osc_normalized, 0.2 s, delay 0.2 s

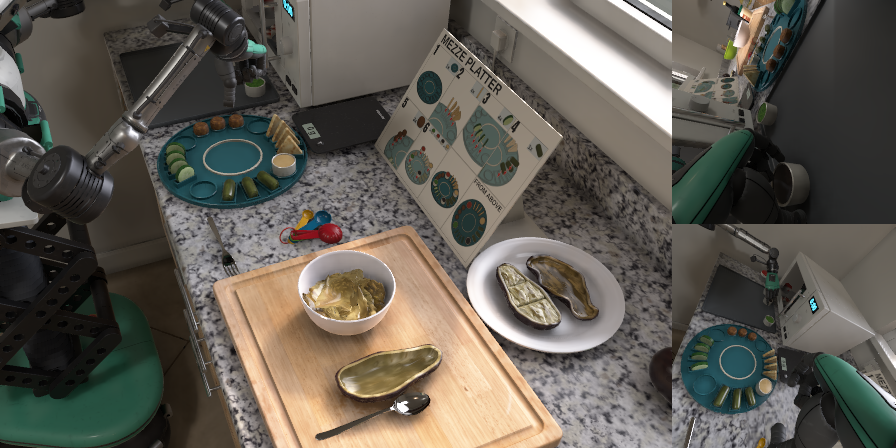R 472 -330 290, 0 0 -100, 50 87 0, 29, tips 16 16 107, 16 78 108, 6 43 75, -10 41 66, -21 39 59. L 626 276 33, 39 -2 -92, 4 100 -1, 42, tips 15 -7 124, 15 -86 126, 6 -44 75, -10 -40 66, -21 -39 60. Base. Camera 211 -1401 973, 29 68 -67, 92 -39 0

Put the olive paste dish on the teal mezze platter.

[0.000, 0.000, 0.000, 0.000, 0.000, 0.000, 0.40, 0.000, 0.000, 0.000, 0.000, 0.000, 0.000, 0.000, 0.000, 0.000, 0.000, 0.000, 0.000, 0.000, 0.000, 0.000, 0.000, 0.000, 0.000, 0.000, 0.000, 0.000, 0.29, 0.000, -0.009, 0.000, 0.000, 0.023, 0.003, 0.000, 0.000, 0.000, 0.000, 0.000, 0.000, 0.000, 0.000, 0.000, 0.000, 0.000, 0.000]
